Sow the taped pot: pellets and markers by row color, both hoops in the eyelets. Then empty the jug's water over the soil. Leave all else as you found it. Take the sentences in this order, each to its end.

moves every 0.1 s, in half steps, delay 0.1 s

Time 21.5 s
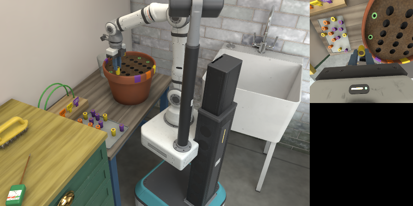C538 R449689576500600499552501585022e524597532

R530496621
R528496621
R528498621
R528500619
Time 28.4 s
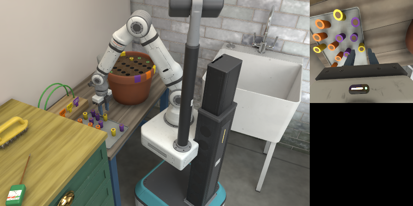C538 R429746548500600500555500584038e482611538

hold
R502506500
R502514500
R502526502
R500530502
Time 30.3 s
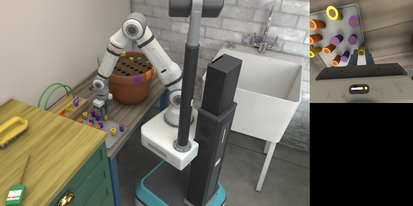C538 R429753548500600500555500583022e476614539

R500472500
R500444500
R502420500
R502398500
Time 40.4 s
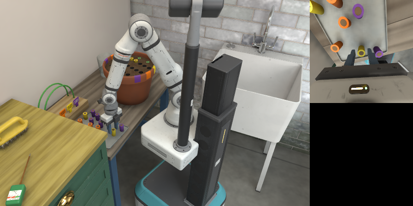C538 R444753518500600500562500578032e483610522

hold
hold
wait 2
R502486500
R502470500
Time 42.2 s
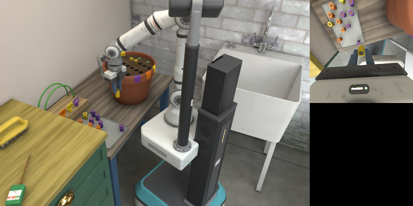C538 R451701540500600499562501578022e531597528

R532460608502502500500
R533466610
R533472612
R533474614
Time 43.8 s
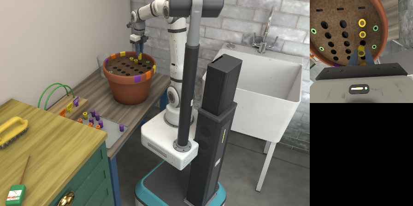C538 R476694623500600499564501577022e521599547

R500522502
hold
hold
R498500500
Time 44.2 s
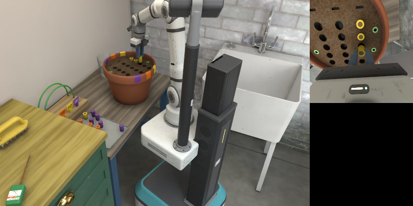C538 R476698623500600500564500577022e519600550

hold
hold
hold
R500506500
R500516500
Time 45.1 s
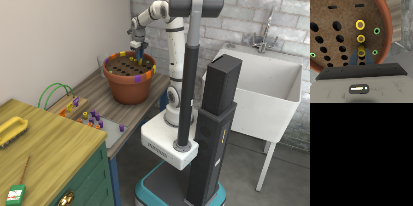C538 R476704623500600500564500577022e518601552

R500532500
R500530500
R500528500500500500500
R500522500
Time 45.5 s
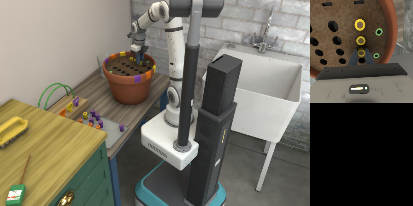C538 R476709623500600500564500577022e517602554

R500520500
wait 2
R500510500
R500502500500500500510
R500500500
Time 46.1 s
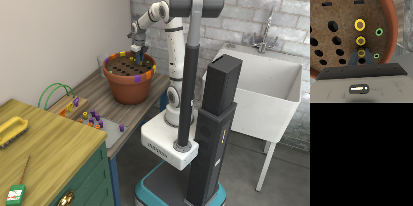C538 R476709623500600500564500577022e517602554

hold
hold
hold
hold
R502486500
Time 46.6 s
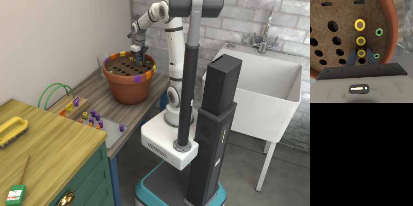C538 R476709623500600500564500577032e517602554

R499472496
R489454483
R476446463
R459452439
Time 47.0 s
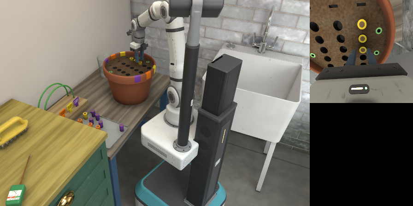C538 R475703622500600501564500577032e518601551

R447466419
R438482408
R437492404498500500500
R437500404
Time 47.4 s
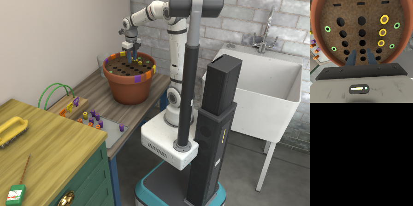C538 R464696605500600501564499577032e520599542

R437506404
R435508404
R435510404498500500506
R435510404
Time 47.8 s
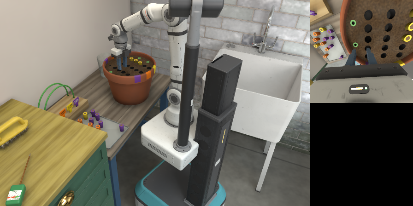C538 R451697586500600501564499577032e520598537

R435510404
R435510404
R435510404
R435512404
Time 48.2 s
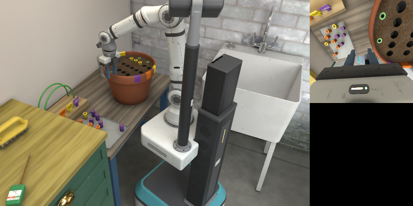C538 R439699567500600501564499577038e516598535

R435512404
R435514404
R436520406
R436528408
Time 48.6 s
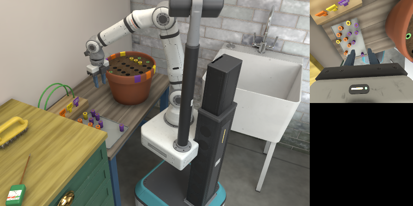C538 R426702547500600501564499577038e509600533

R438538410
R441550414
R444562419
R451576430
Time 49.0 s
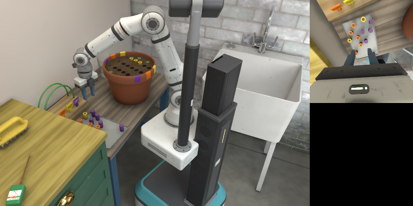C538 R414710530501600501564499577038e496603529

R457588442
R467600456
R477606467
R487602482
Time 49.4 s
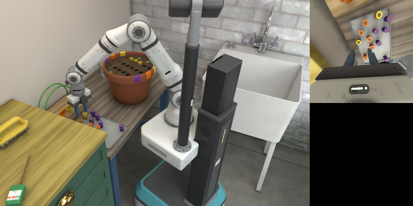C538 R406728519501600501564499577038e481611524

R493588491
R497564496
R500538498
R500518500
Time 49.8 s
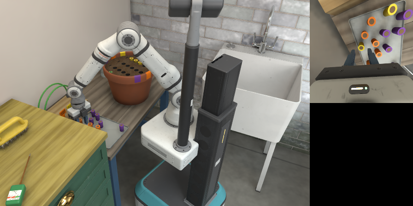C538 R405745517500600500564500577038e470618522

hold
hold
hold
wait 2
R502508500
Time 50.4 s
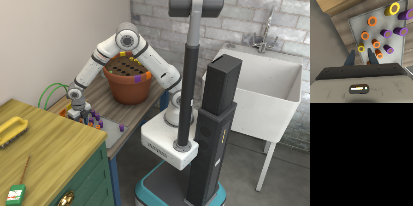C538 R405746517500600500564500577038e469619522

R502516500
R502526498
R500528498
R500526500
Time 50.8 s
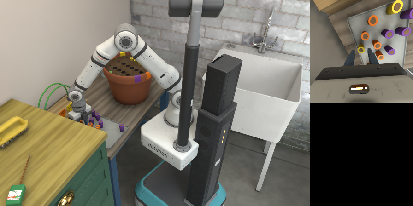C538 R405750516500600500564500577038e467620522

R500520500
R500510500
hold
hold
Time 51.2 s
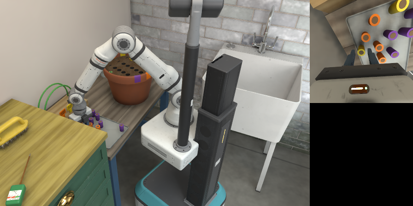C538 R405753516500600500564500577038e465623522

R500500500500500500475
hold
hold
hold
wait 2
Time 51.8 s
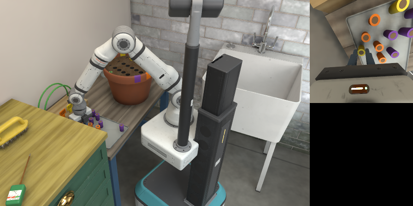C538 R405753516500600500564500577023e465623522

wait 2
R500486500
R500470502
R502440502
R505416503
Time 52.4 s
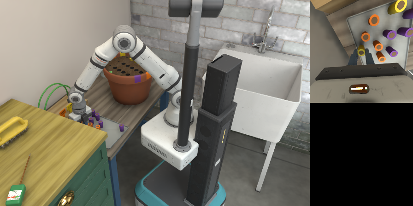C538 R405751516500600500564500577022e467621522

R510396511
R517388520
R525390533
R534396541
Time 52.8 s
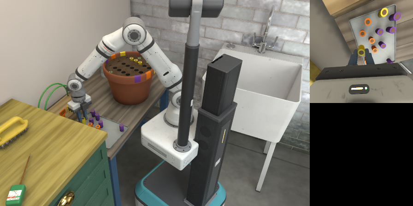C538 R407731519500600500564500577022e478612524

R544406554
R552414563
R558426574
R562438580
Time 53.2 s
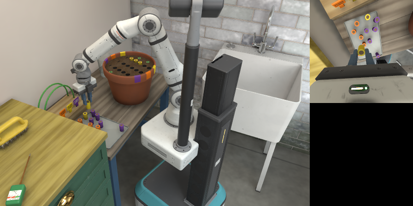C538 R415712529500600500564500577022e495604528

R565448585
R568456587
R570464589502502500500
R572470590
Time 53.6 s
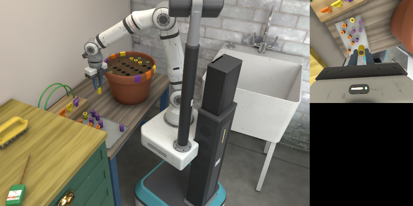C538 R428700546500600500564501577022e510599532

R572472592
R570472593
R570472593
R570472593
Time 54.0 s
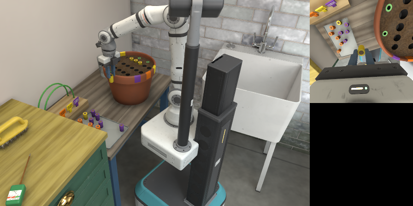C538 R442694564499600500565501576022e522597532

R572472592502502498500
R572472592
R573474594
R571478595
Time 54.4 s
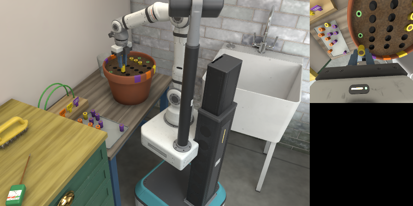C538 R457688582500600500566500575022e528597531

R571484597
R571492597
R573504596
R570522591502502498500
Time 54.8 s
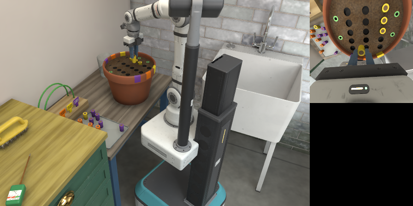C538 R471685601500600500566500575022e528597533

R555546573
R536566553
R518560528500500500500
R506540511
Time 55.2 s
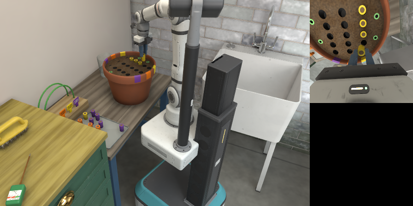C538 R483693616500600500566500575022e525598540

R500520502
R498510500
hold
hold
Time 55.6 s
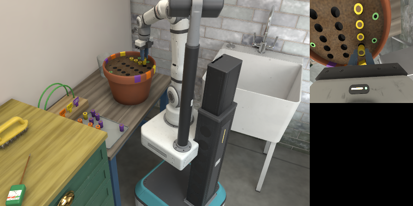C538 R483698617500600500566500575022e524598543

hold
R500506500
R500514500
R500526500
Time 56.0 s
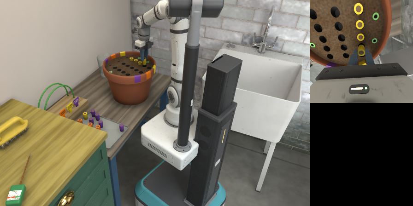C538 R483699617500600500566500575022e524598543

R500534500
R502538500
R500538502
R500540502
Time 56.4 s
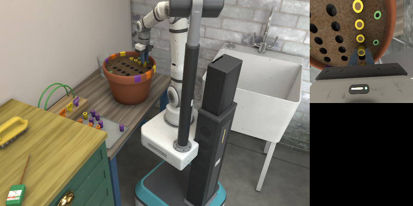C538 R484704617500600500566500575022e522599546

R500538502
R500530500
R500526500
hold
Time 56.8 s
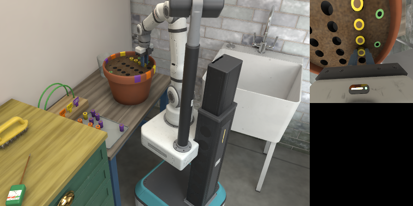C538 R484709617500600500566500575022e521599548

hold
R500512500
R500502500500500500510
R500500500
hold
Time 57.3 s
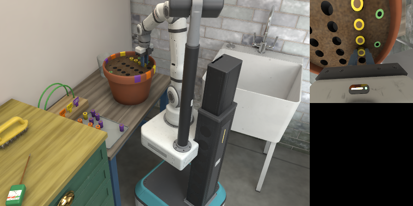C538 R484709617500600500566500575022e521600548

hold
hold
hold
R500488500
R498472498
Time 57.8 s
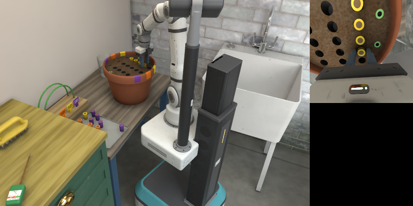C538 R484709617500600500566500575032e521599548

R484454486500496500500
R466444473500494500500
R441452454500490500500
R422468439500486500500
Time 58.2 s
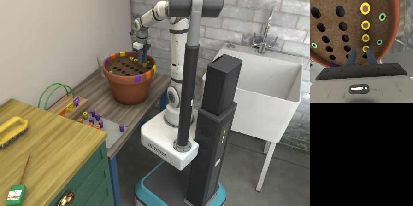C538 R479699613500600500564500577032e523598543

R411486430500482500500
R409496429498482500500
R408504427498482500500
R408508427498482500506
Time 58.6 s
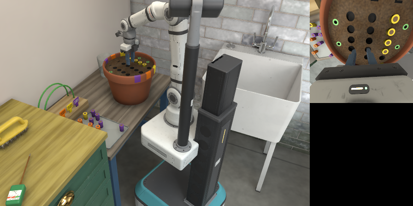C538 R461697600500600500555500584032e521598539

R408510427500482500500
R409512429500484500500
R409514429498484502500
R409516429498482502500
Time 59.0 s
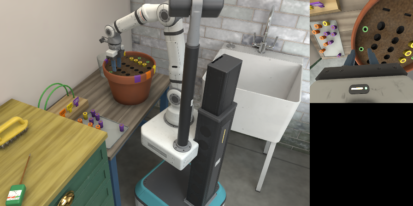C538 R443698585501600501544499590038e515599539

R411518430498482502500
R409522431498482500500
R411530430498484500500
R413540432500484500500
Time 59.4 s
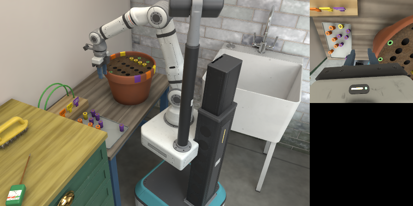C538 R425702571501600500533500594038e504601540

R418552437500486502500
R424564440500486502500
R434578449498488502500
R443588456498488500500
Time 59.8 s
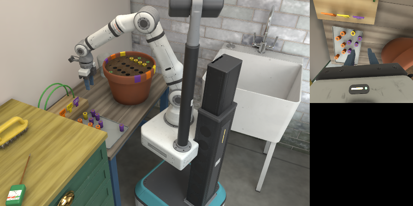C538 R409713558500600501523499597038e490607539

R455600468498492500500
R468606476500494502500
R482602485
R491590493
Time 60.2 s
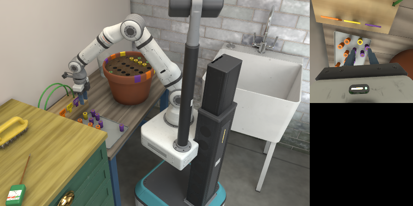C538 R401734552500600500518500598038e475616539

R496566499
R500540500
R500516500
R500506500
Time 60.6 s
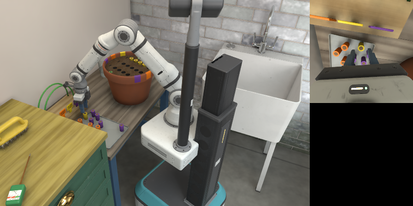C538 R400746551500600500518500598038e467622539

hold
R500500500
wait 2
R500506500
R500514500
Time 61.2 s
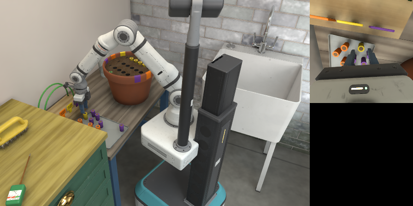C538 R400746551500600500518500598038e466622540

R500526498
R500530498
R502528498
R500518500
